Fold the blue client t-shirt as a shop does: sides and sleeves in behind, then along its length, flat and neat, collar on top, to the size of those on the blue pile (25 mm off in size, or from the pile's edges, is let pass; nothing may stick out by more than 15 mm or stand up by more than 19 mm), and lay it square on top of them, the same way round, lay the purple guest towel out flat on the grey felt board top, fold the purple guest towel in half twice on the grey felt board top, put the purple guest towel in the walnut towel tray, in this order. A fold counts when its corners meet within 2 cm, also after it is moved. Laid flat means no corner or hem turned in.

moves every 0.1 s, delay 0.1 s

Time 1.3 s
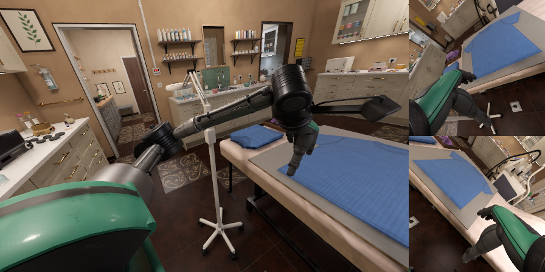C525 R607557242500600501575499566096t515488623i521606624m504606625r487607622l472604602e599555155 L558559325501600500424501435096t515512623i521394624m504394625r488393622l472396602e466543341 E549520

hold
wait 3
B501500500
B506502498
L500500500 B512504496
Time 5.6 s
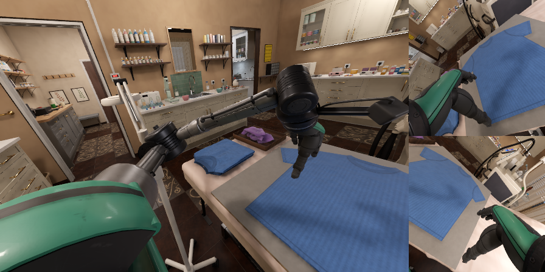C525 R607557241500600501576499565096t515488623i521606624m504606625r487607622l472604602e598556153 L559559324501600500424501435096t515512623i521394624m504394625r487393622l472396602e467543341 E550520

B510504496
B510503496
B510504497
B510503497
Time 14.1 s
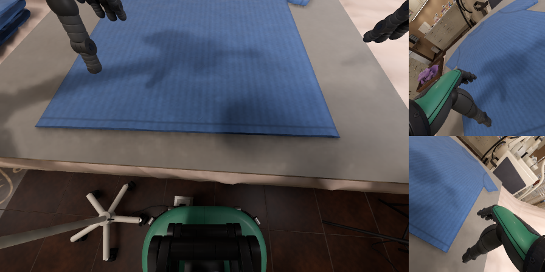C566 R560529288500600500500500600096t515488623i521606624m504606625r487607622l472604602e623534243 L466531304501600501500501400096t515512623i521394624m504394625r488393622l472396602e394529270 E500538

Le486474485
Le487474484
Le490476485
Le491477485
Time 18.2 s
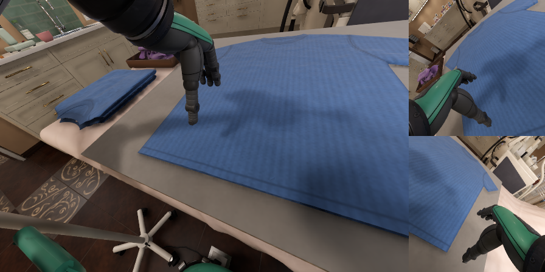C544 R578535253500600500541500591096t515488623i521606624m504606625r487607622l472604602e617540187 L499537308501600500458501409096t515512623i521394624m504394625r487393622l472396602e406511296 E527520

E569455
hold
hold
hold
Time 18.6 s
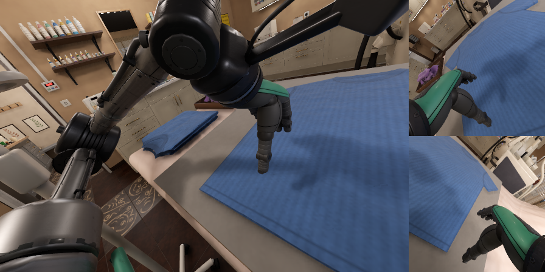C527 R580540229500600500565500576096t515488623i521606624m504606625r487607622l472604602e600546154 L520542303501600500434501425096t515512623i521394624m504394625r488393622l472396602e427517318 E545508

hold
hold
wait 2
B500493500
B500479500
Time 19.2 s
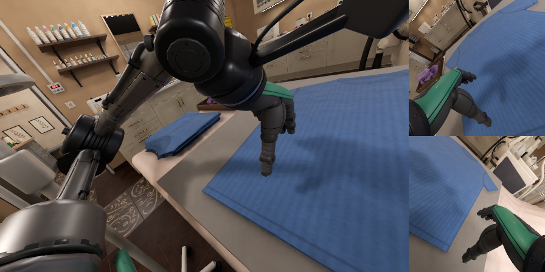C527 R580541228500600500566500575096t515488623i521606624m504606625r487607622l472604602e599546153 L521543303501600500434501425096t515512623i521394624m504394625r487393622l472396602e428517319 E545508

B500464500
B500458500
B500463500
B500478500
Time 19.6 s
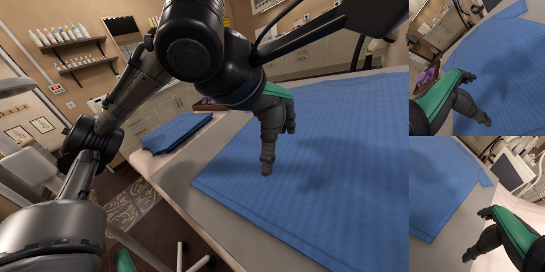C527 R580541228500600501566500575096t515488623i521606624m504606625r487607622l472604602e597546155 L521542303500600500434500425096t515512623i521394624m504394625r488393622l472396602e426517321 E545508

hold
hold
hold
hold
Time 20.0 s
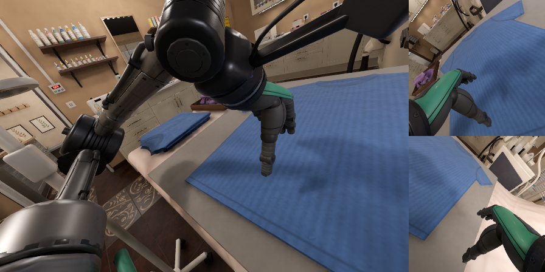C527 R580540228500600500566500575096t515488623i521606624m504606625r487607622l472604602e600546153 L521543303501600500434501425096t515512623i521394624m504394625r487393622l472396602e429517318 E545508

hold
hold
hold
B500500500
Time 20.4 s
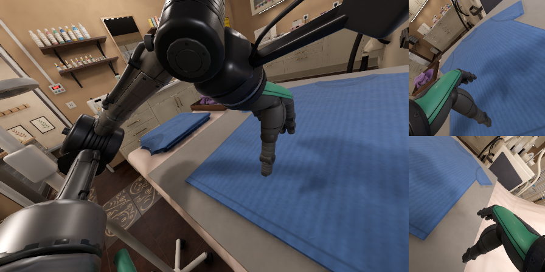C527 R580541228500600500566500575096t515488623i521606624m504606625r487607622l472604602e599546153 L521543303501600500434501425096t515512623i521394624m504394625r487393622l472396602e428517319 E545508

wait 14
E497501
E479510
E449524
E414542
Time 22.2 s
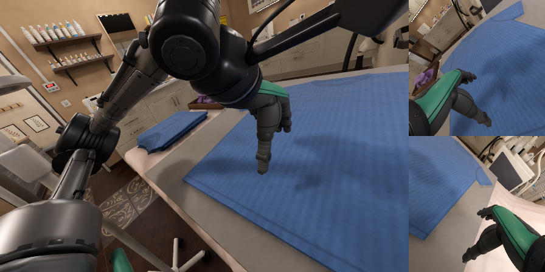C529 R580540231500600500563500578096t515488623i521606624m504606625r487607622l472604602e602545157 L518542304501600500437501423096t515512623i521394624m504394625r488393622l472396602e425516316 E543509

E386556
E372562
E377560
E399549
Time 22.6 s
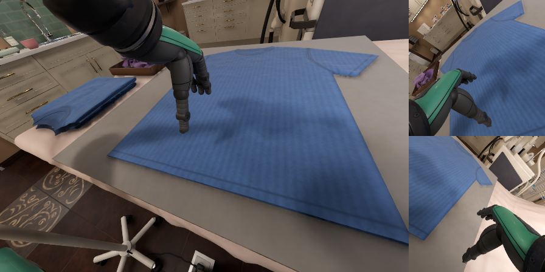C548 R572533266500600500525500597096t515488623i521606624m504606625r487607622l472604602e623539208 L486535307500600500474501403096t515512623i521394624m504394625r488393622l472396602e396510280 E517522

E435532
hold
hold
hold
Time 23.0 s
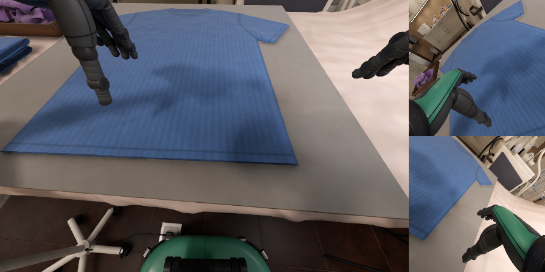C558 R560531285500600500501500600096t515488623i521606624m504606625r487607622l472604602e623536240 L466533302500600501499501400096t515512623i521394624m504394625r487393622l472396602e386507254 E500530

hold
hold
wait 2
B499492500
B498479500
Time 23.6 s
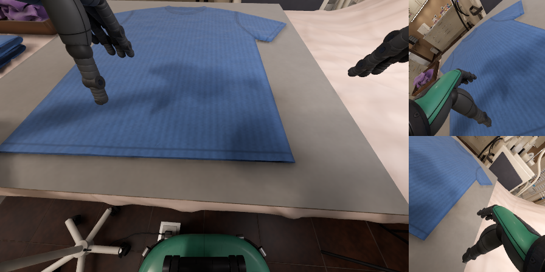C558 R560531285500600500500500600096t515488623i521606624m504606625r487607622l472604602e623536241 L465533302500600501500501400096t515512623i521394624m504394625r487393622l472396602e386507253 E500530

B497463500
B496453500
B496448501
B495452502
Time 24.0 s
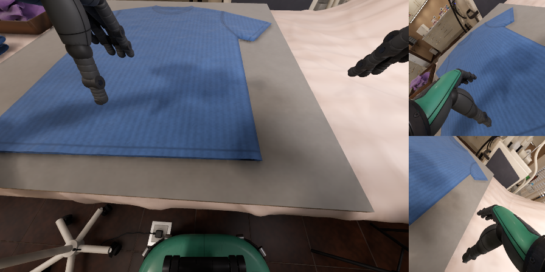C558 R560531285500600500500500600096t515488623i521606624m504606625r487607622l472604602e620536242 L465533302500600501500501400096t515512623i521394624m504394625r488393622l472396602e383507253 E500530

B495461502
B496475501
B499490499
B501500493
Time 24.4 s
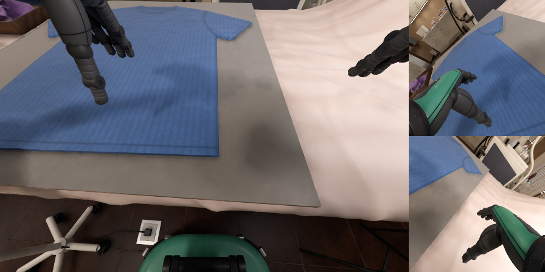C558 R560531285499600500500500600096t515488623i521606624m504606625r487607622l472604602e622536242 L465532302500600501500501400096t515512623i521394624m504394625r488393622l472396602e384507253 E500530

B502503483
B503502471
B505501460
B506500450
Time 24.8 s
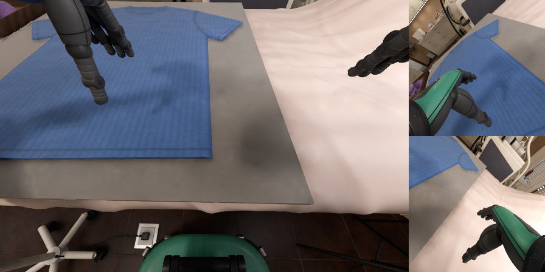C558 R560530285500600500500500600096t515488623i521606624m504606625r487607622l472604602e623536243 L465533302501600501500501400096t515512623i521394624m504394625r487393622l472396602e385507251 E500530

B507501441
B508502434
B509503428
B509503423
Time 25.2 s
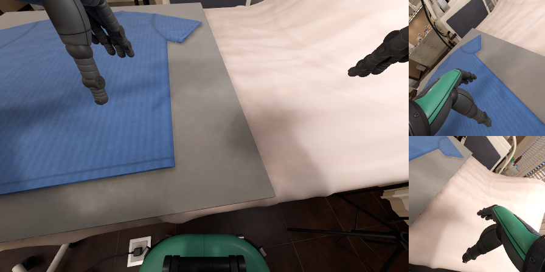C558 R560531285500600500500500600096t515488623i521606624m504606625r487607622l472604602e622536244 L465533302500600501500501400096t515512623i521394624m504394625r487393622l472396602e384507250 E500530

B510502419
B510502417
B510502417
B510503419
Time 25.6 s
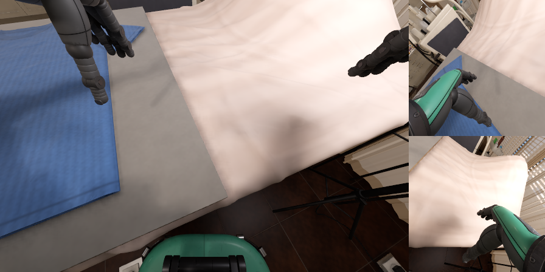C558 R560531285499600500500500600096t515488623i521606624m504606625r487607622l472604602e622536244 L465533302500600500500500400096t515512623i521394624m504394625r488393622l472396602e383507249 E500530

B509503423
B509502428
B508502434
B507502441
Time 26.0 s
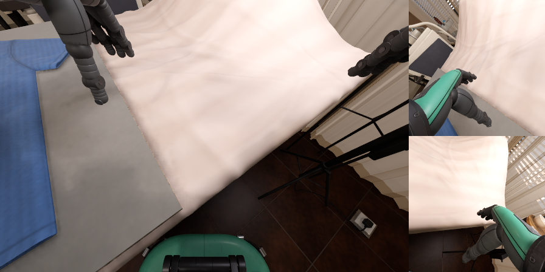C558 R560531285500600500500500600096t515488623i521606624m504606625r487607622l472604602e622536244 L465533302500600500500500400096t515512623i521394624m504394625r487393622l472396602e384507250 E500530

B506502450
B505501460
B503501470
B502501481
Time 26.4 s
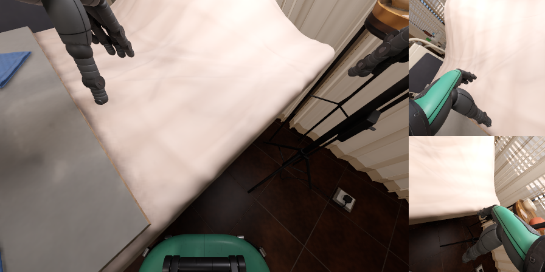C558 R560531285499600500500500600096t515488623i521606624m504606625r487607622l472604602e623536242 L465533302500600500500500400096t515512623i521394624m504394625r487393622l472396602e385507252 E500530

hold
hold
hold
hold
